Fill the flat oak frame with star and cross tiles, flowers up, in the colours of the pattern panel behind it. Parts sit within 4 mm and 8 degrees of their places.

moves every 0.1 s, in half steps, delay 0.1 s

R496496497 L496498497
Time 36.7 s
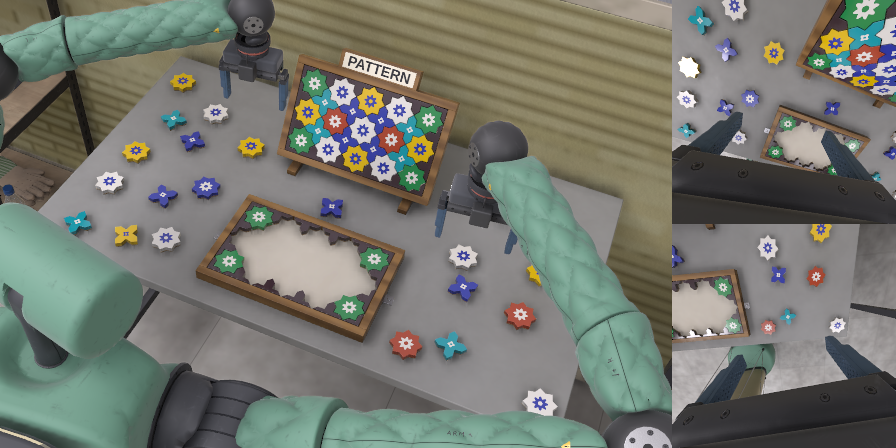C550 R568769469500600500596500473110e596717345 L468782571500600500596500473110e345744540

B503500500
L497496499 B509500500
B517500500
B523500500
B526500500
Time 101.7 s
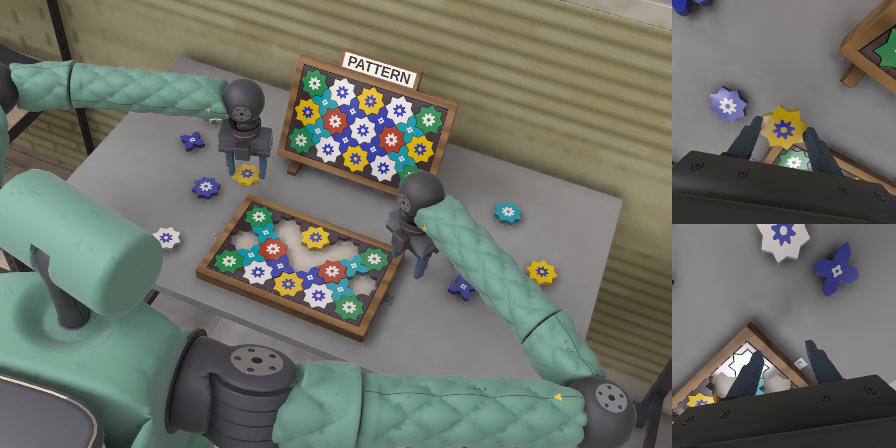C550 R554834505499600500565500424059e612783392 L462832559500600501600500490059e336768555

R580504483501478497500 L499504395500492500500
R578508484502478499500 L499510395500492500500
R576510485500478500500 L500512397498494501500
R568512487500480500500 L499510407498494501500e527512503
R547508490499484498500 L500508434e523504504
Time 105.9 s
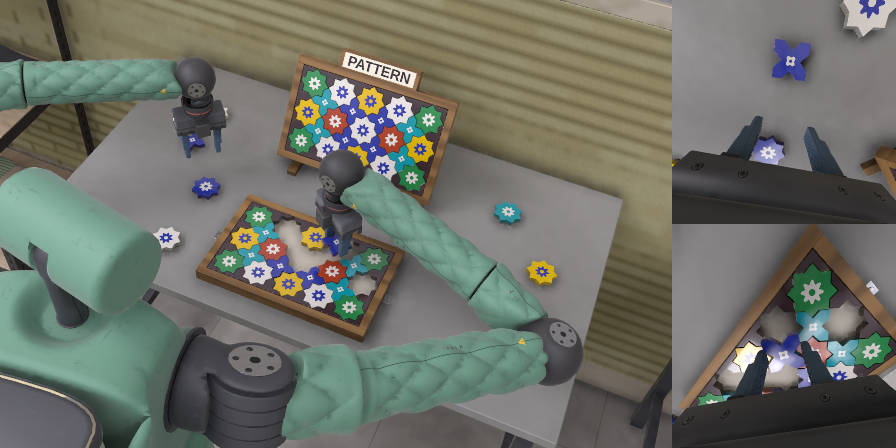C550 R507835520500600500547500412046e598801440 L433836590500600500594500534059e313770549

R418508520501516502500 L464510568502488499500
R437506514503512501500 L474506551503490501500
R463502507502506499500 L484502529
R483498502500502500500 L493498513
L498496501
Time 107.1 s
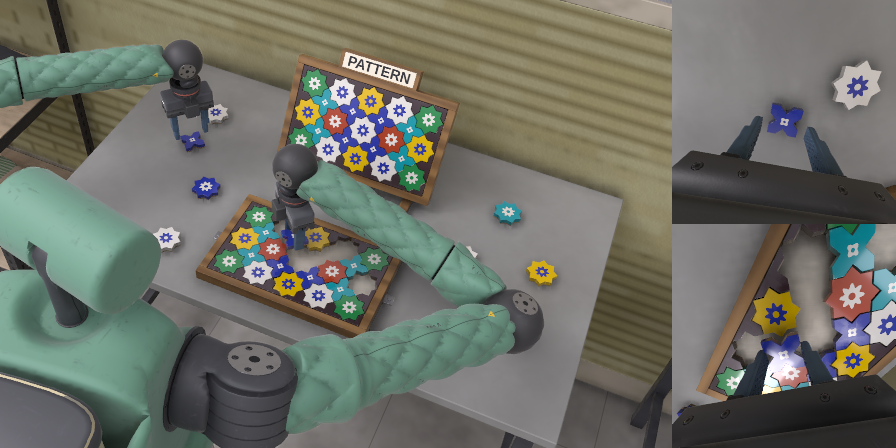C550 R490837524500600500537500407046e590806452 L426838604499600500591500541059e312771549

hold
hold
hold
R498508497500502500500 L500510500500498500500
R498518497 L500522500
R499522498500502500500 L502528499
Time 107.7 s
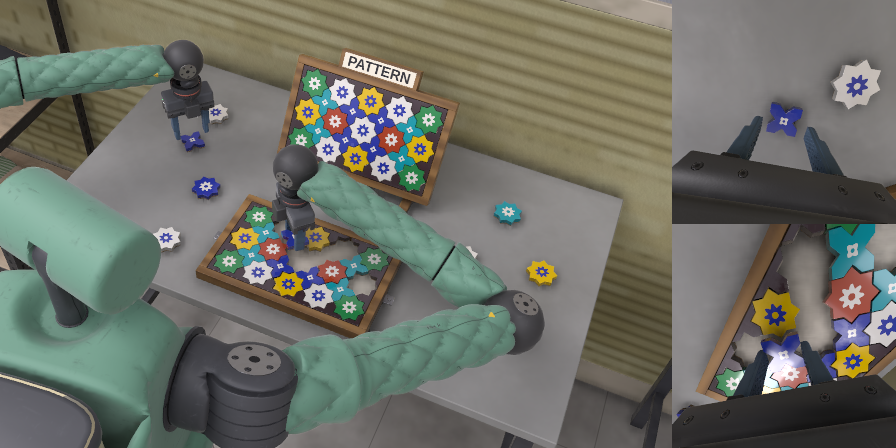C550 R490839524500600500536500407046e590807451 L426840604499600500591501542059e313772549

R499520498 L501524497
R498514497 L498518497
R498506497500500500510 L499508498499500498477
R499502498500500500507 L499502498
L496498497
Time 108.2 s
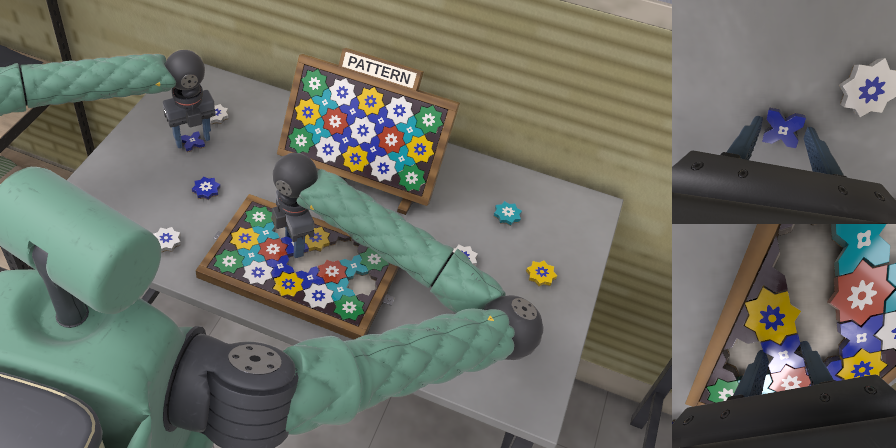C550 R490843524500600500536500407046e590808450 L426846604500600500591500542048e313774549

hold
hold
hold
R499494498 L499496498
R499486498 L499482498
R501476497 L501468497e512488505
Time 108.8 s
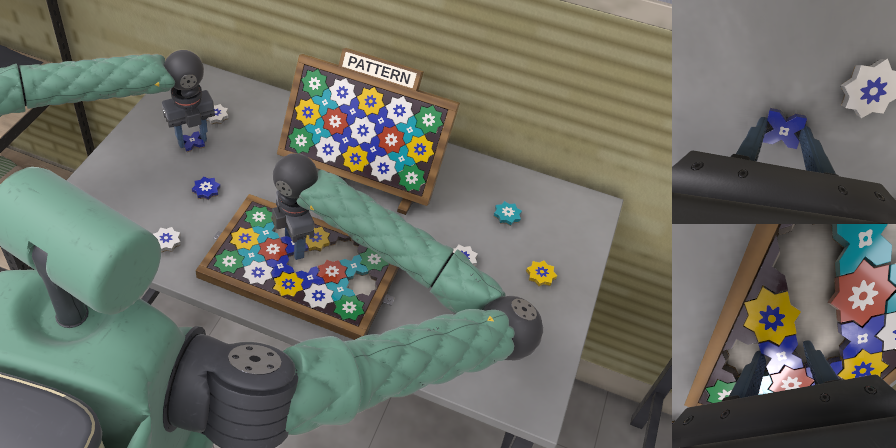C550 R490843524500600500536500407053e590808451 L426846604500600499591500542045e313774548

R511466496502498499500 L508456489e512482505
R529464495502496499519 L517450477
R558468493500494500500 L535456460
R582472491500492500500 L550464445
R599482489500490500500 L559476433500502500500
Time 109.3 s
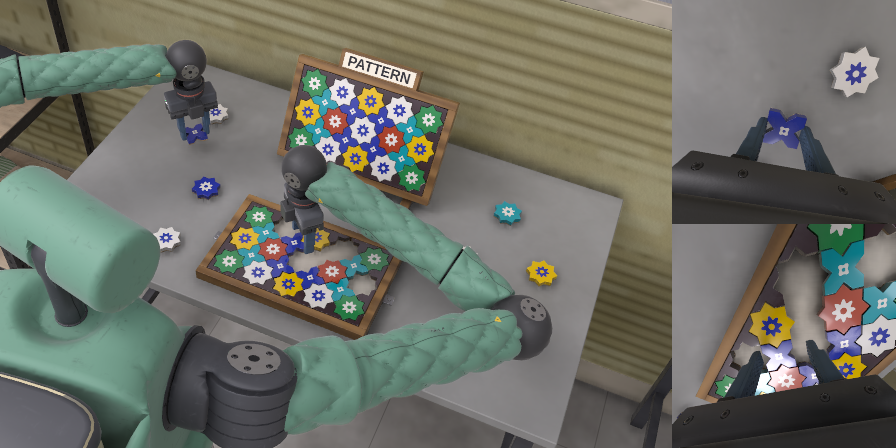C550 R499835523500600500539500408072e597801442 L431835598500600500591500542045e316769550

R605488488500488500500 L561484429
R605492488500488500500 L563492428500502500500
R602496489500488500500 L561496429e552502515
R603498489499488498500 L560498430e556504515
R605496488499488498500 L561496429500502500500e561506514
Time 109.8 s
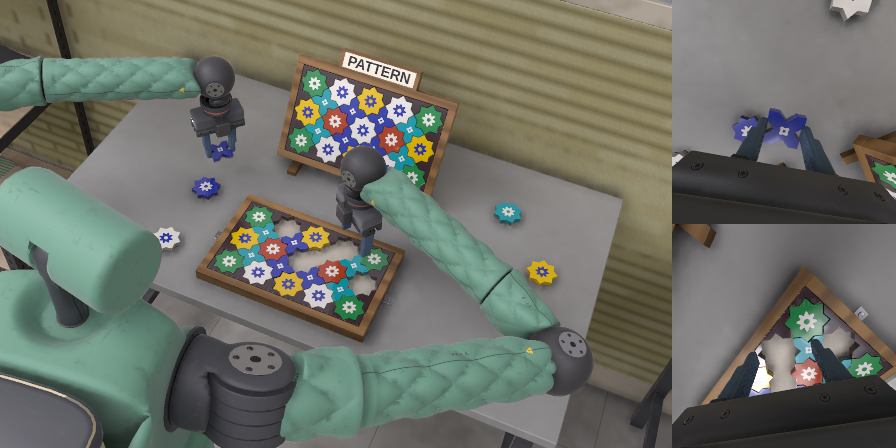C550 R528833520499600500550500413072e606793419 L449832579500600500591500541045e327768553

R603496489500490500500e518472437 L561496429e561506514
R603498489500490500500 L561498429e564508513
R605496488501488497500 L561498429e563508511
R602496489502488499500 L560498430499502498500
R602496489500488500500 L560498430
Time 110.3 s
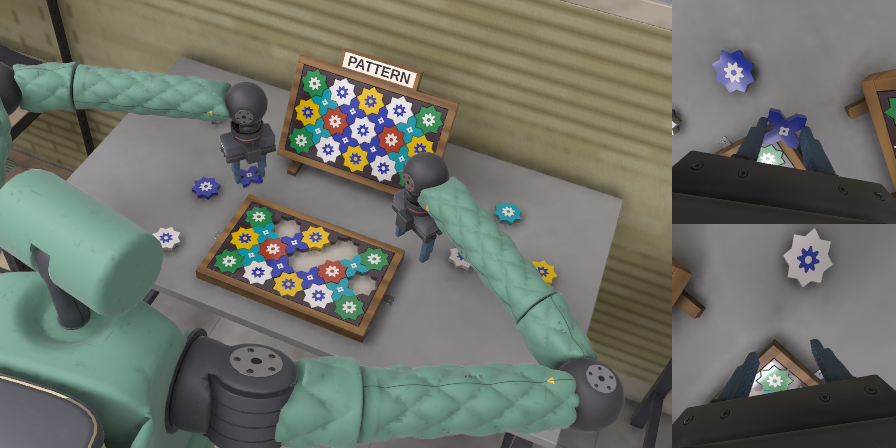C550 R558833517500600500559500419072e611785401 L467832560500600500592500540045e342768556

R605502488499488498500 L561502428500502500500
R603502489499488498500 L560500430
R603504489502488499500 L561504429
R603504489502488499500 L561506429499502498500
R601504488499490498500 L560504430
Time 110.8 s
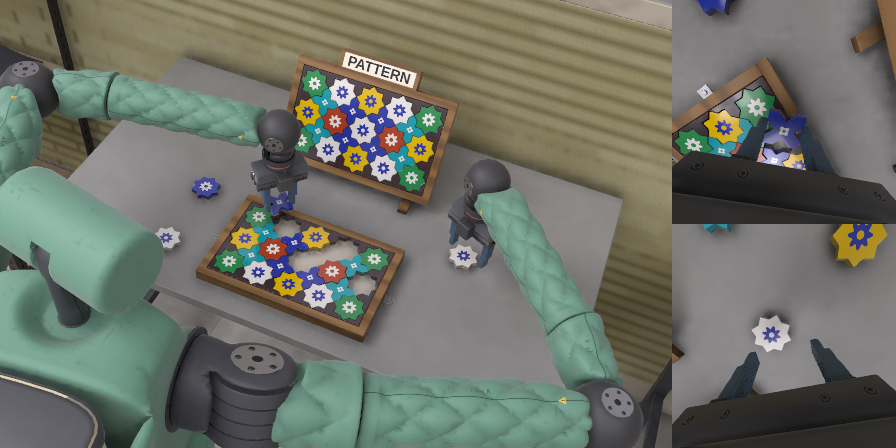C550 R588835515499600500568501427072e612780389 L485834541499600500592500538045e362770557

R603506489499490498500 L559504429e582506496
R603508489502488499500e501500493 L561506428e587508493
R599506489502488499500 L558508431500502500500
R588504490501490497500 L551506440
R562504493499492498500 L537506455
